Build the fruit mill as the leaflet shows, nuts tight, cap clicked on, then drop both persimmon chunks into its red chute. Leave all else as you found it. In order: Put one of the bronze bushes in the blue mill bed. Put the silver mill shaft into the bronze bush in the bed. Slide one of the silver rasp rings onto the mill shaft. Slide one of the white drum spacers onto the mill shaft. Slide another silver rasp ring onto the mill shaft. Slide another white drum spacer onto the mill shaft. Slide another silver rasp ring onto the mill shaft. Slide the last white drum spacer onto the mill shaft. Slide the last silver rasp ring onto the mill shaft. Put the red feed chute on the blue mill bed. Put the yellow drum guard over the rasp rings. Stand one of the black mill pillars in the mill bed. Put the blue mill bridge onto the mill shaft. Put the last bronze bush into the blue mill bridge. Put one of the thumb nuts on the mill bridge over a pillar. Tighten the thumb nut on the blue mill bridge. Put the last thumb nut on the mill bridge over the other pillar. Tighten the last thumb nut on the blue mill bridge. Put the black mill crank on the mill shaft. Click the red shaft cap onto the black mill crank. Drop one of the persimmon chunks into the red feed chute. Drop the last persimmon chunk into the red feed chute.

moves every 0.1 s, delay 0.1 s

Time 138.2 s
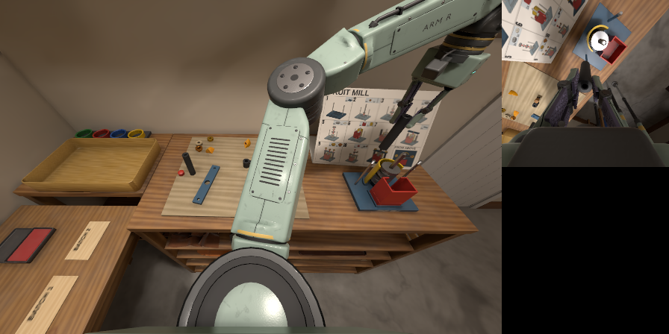C548 R603559344500600499550499413021e521536325 E500549

R553499496501522499500e560501473
R544501497501516500500
R534503498502511500500
R529503500501508499500
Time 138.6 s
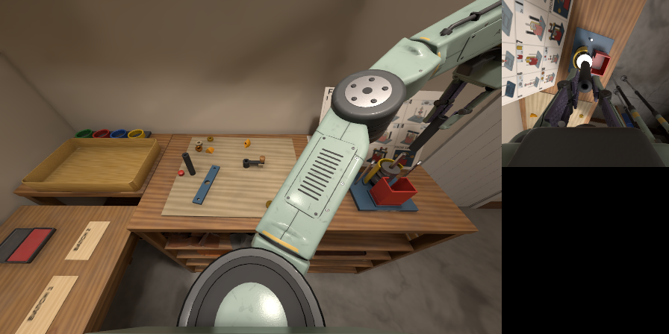C548 R623559342499600499524499403021e546536313 E500549

R527505500501507499500
R526514499
R522524498
R514525501
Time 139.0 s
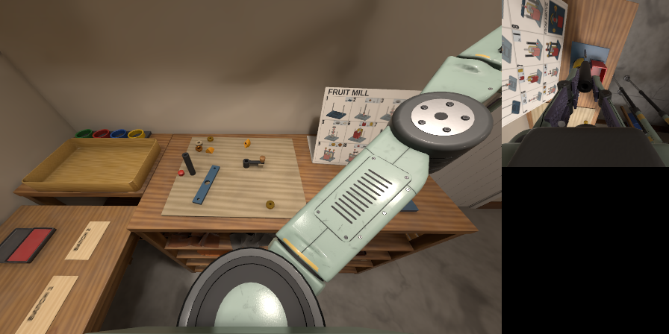C548 R634563341500600499516499401021e563538299 E500549

R506520503
R502511501
hold
hold
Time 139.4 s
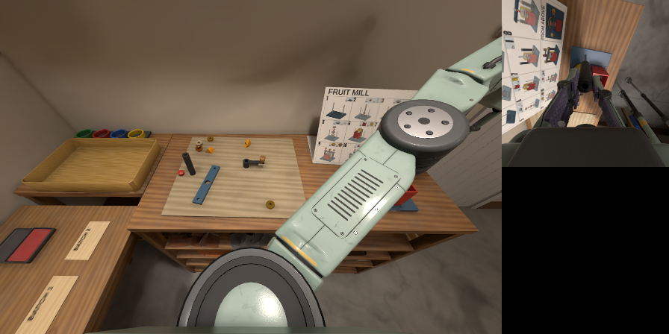C548 R637570341500600500516500401021e563542301 E500549

hold
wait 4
R500501500501501501500
R500502500
R500504499
